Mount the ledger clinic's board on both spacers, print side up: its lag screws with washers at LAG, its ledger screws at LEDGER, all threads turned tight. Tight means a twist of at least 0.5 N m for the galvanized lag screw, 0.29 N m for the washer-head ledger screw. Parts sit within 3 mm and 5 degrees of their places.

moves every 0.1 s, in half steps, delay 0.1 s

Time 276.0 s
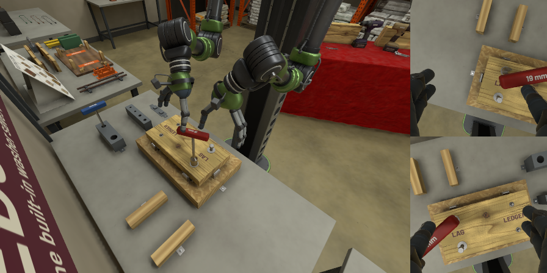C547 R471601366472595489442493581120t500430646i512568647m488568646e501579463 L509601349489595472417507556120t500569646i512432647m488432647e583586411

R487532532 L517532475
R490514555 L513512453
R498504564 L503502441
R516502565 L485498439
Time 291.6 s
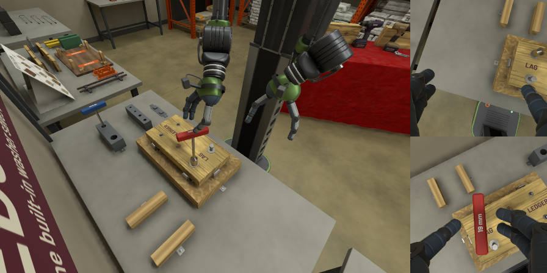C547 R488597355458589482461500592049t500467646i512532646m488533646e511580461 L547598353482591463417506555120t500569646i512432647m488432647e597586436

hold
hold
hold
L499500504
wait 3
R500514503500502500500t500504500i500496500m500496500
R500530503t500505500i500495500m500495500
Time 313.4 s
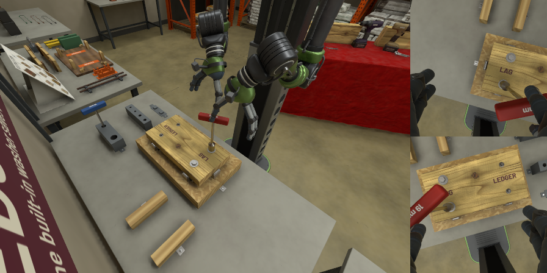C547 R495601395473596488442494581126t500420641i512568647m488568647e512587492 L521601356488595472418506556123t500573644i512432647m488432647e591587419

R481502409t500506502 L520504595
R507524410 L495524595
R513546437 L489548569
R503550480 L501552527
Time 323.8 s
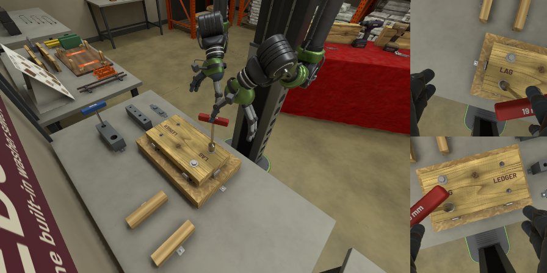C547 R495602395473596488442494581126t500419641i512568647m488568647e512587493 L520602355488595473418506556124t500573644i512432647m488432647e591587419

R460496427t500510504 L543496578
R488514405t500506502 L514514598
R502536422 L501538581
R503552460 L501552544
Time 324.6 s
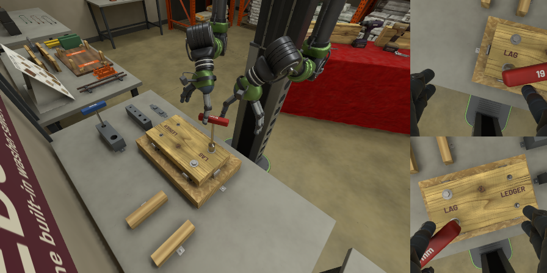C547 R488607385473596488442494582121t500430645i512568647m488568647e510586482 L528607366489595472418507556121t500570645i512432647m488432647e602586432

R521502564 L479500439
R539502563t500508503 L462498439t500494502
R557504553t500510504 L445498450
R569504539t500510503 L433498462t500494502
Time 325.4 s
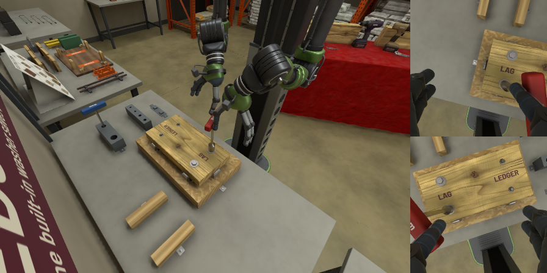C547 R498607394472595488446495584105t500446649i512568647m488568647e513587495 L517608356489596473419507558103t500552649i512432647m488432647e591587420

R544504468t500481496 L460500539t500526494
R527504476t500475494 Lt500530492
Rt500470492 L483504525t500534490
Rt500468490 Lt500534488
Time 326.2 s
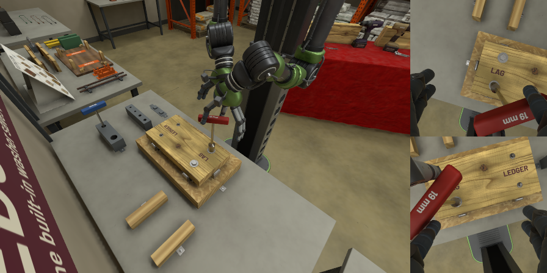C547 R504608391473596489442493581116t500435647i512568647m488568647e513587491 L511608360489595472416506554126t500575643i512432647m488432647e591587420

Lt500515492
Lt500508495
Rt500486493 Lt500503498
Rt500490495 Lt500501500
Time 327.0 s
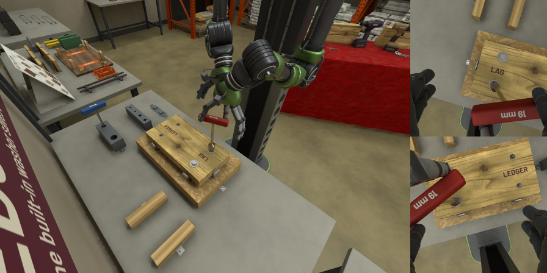C547 R503607392473596489441493580126t500416639i512568647m488568647e513587491 L512607360489596472417506555126t500581641i512432647m488432647e591587420

R425452532t500506503 L577452473t500491504
R421462502t500511505 L581462505t500492503
R431476467t500512505 L572476539
R460496427 L543496578
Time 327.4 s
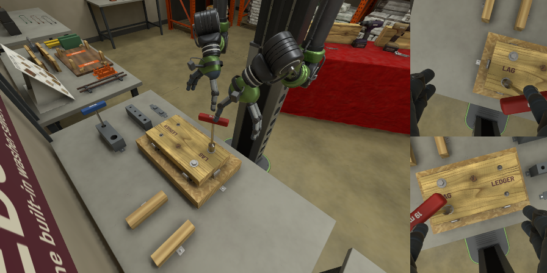C547 R492600395473596488442494581126t500423643i512568647m488568647e512587491 L523600356488595472418506556122t500571645i512432647m488432647e591587420

R487514407 L514514598
R501536424 L501538581
R502550459 L501552544
R494544506t500501500 L510546499
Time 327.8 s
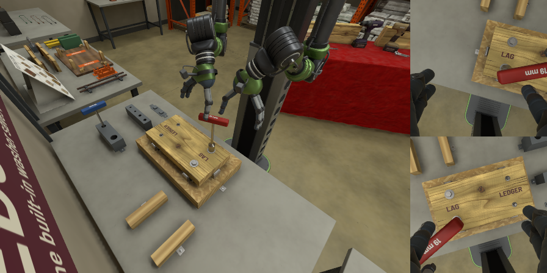C547 R489603383473596489442493582121t500430645i512568647m488568647e510585480 L526603368489595472418507556120t500569645i512432647m488432647e600586429

R487528538 L514528469
R492512558 L509512449
R502504562 L499502442
R521502564 L481500440
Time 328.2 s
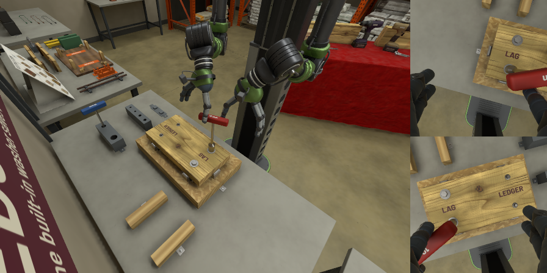C547 R487607386473595488443494582125t500426643i512568647m488568647e510586484 L528608365489596473418506557123t500573644i512432647m488432647e601586431

R539502563t500507503 L462498439t500495502
R557504553t500509504 L445498450t500494502
R569504539t500510504 L431498461t500495502
R575506519t500508503 L425498484
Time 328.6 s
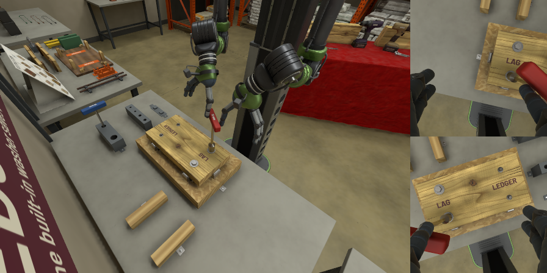C547 R491607393472595488446495584120t500431646i512568647m488568647e512587492 L524608357488596474421506560114t500563647i512432647m488432647e595587424

R576506498t500501500 L426496508t500508498
R572506477t500494498 L436496529t500515497
R563504464t500488497 L449496542t500520495
R544504468t500481495 L460498539t500526494
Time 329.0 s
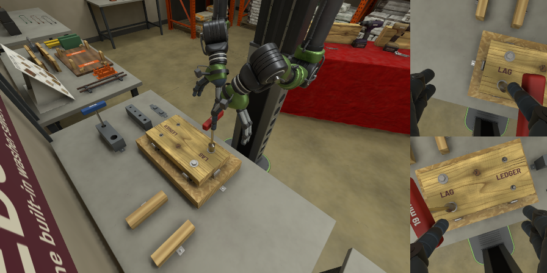C547 R500607393473595488445495584102t500449649i512568647m488568647e513587494 L515608357489596473419507558101t500550650i512432647m488432647e591587419

R527504476t500475494 Lt500531491
Rt500470492 L484504524t500534490
Rt500468491 Lt500534488
Rt500465489 Lt500534487
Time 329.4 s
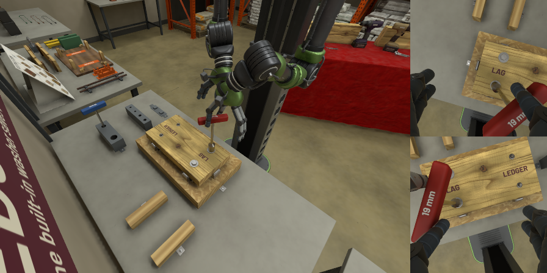C547 R504608391473596489443494582102t500449649i512568647m488568647e513587491 L512607359488595472417506555107t500556649i512432647m488432647e591587419

Rt500463487 Lt500534485
Rt500464486 Lt500531485
Rt500467485 Lt500526486
Rt500470486
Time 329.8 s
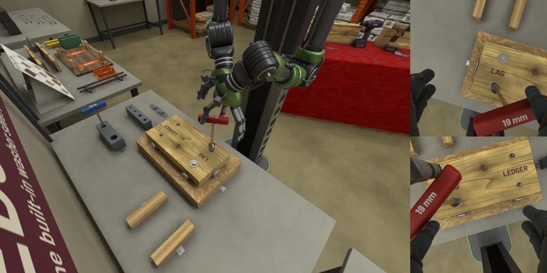C547 R504608391473596490442492581118t500433646i512568647m488568647e513587491 L511608360489595472416506554126t500577642i512432647m488432647e591587420

Rt500475487 Lt500513493
Rt500481490 Lt500507497
Rt500487493 Lt500502499
Rt500491495 Lt500498501
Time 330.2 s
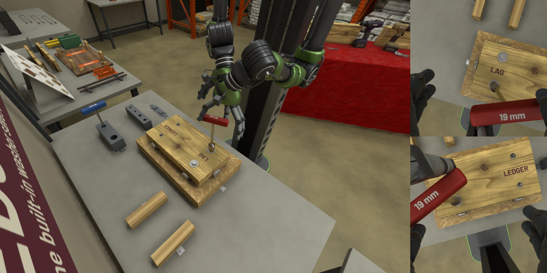C547 R505608391473596489441492580126t500418640i512568647m488568647e513587490 L511607361489595472416507554126t500585638i512432647m488432647e591587420

R492490500t500493497 L507496501t500495502
R476476521t500496498 L526482480t500493503
R453462538t500499500 L550468462t500491504
R433450540t500503502 L571454461t500490504
R422454526t500507504 L579454478t500492504
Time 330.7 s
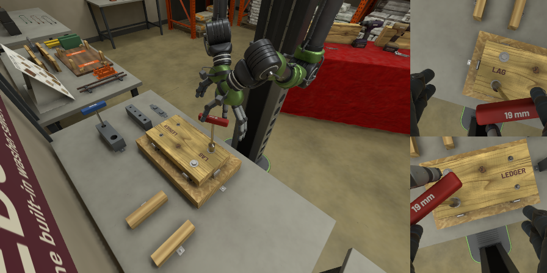C547 R502606393473596488441493581126t500415639i512568647m488568647e513587492 L514606358489596472417506555126t500578641i512432647m488432647e590587419

R421464493t500512505 L580462511t500494503
R435480457t500512504 L566480547
R466498419t500509503 L534500587
R493518407 L509520598
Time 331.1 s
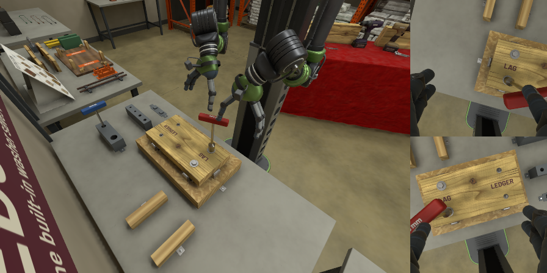C547 R490600393473596488442494581125t500426644i512568647m488568647e511587489 L525600357488595472418506556121t500570645i512432647m488432647e593587422

R505542428 L498542575
R503552469 L502552534
R493542513 L513542493
R487524544 L516524465
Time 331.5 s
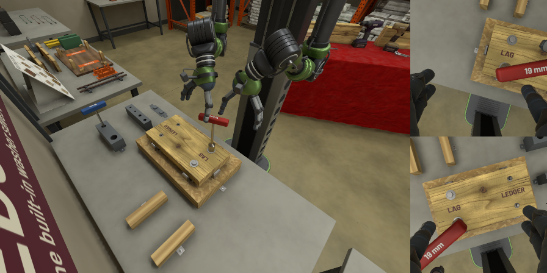C547 R489605382473596489442493582120t500431645i512568647m488568647e510585480 L526605369489595472418507556120t500569646i512432647m488432647e602586431

R492510561 L509508446
R505502565 L495502441
R522502565t500503501 L477498439
R542502563t500508503 L460498439t500495501
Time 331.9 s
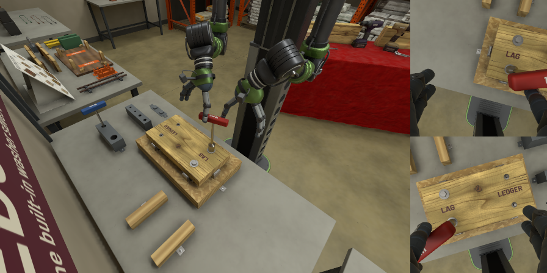C547 R487607387472595488444494582126t500424643i512568647m488568647e511586486 L528608364489596474419506558124t500574644i512432647m488432647e599586430

R559502552t500510503 L443498450t500494502
R572504536t500510503 L431498464t500495501
R576508515t500507502 L424496485t500501500
R575506494 L428496512t500508498
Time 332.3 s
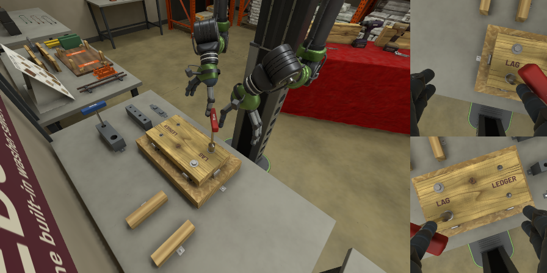C547 R493607394472595488447495584115t500436647i512568647m488568647e512587494 L523608356488596474420507560111t500560648i512432647m488432647e593587422

R570506474t500493498 L437496533t500515497
R553500462t500491498 L456498543t500515496
R533496468t500491498 L474498536t500512496
Rt500490497 L486500525t500510496
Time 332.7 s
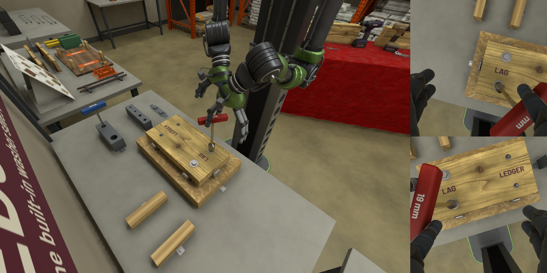C547 R502608392473596488443494582112t500438647i512568647m488568647e513587492 L513608359489596473418507557116t500565647i512432647m488432647e590587419

Rt500491497
Rt500492497
hold
Lt500501500
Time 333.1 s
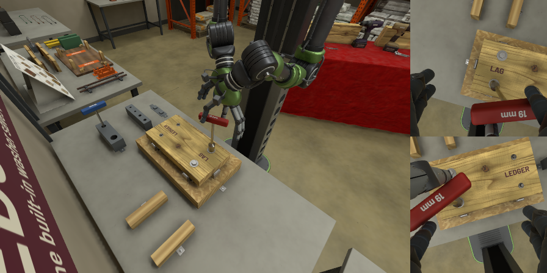C547 R505608389473596488442493581120t500430645i512568647m488568647e513587490 L511608361489595472418507556124t500574644i512432647m488432647e591587420

L500498503t500499501
Lt500498501
R491494511t500499500 L509492492t500498501
R474480534 L527478471t500498501
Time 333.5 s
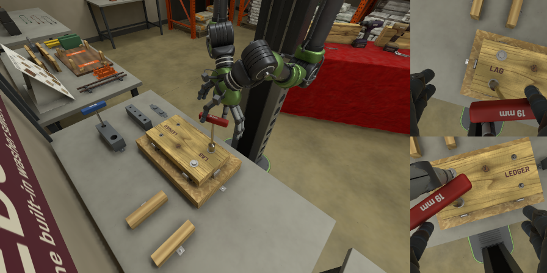C547 R505608389473596488442494581123t500428644i512568647m488568647e513587490 L511608361489595472418507556124t500573644i512432647m488432647e591587420

R451466548t500501500 L549464458t500497501
R434454547t500503501 L567454460
R425456526t500503501 L575454480
R424464496 L578464508
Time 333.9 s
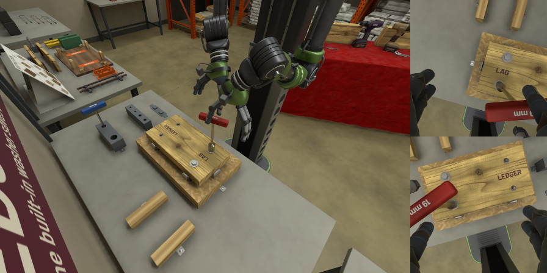C547 R499604394473596488442494581123t500428645i512568647m488568647e513587493 L516604356489595473418506556121t500570645i512432647m488432647e590587419

R438482460 L565482546t500499500
R464500420t500501500 L537502584
R487522409 L516522594
R498544432 L505544571
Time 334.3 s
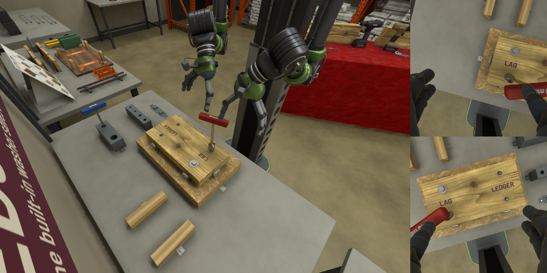C547 R489600391473596488442494581121t500430645i512568647m488568647e510586486 L526600360489595472418506556120t500569645i512432647m488432647e595587425

R499552476 L507552530
R491540520 L511540486
R492522549 L509522458
R501508564 L499508442
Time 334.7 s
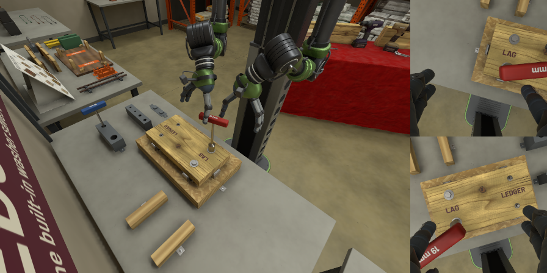C547 R488607383473596489443493582120t500431645i512568647m488568647e510586482 L527607367489595472418507556120t500569645i512432647m488432647e602586431

R518502567 L482502439
R536500560 L465500444
R553500546t500502501 L450498457t500499501
R565500526 L437498475
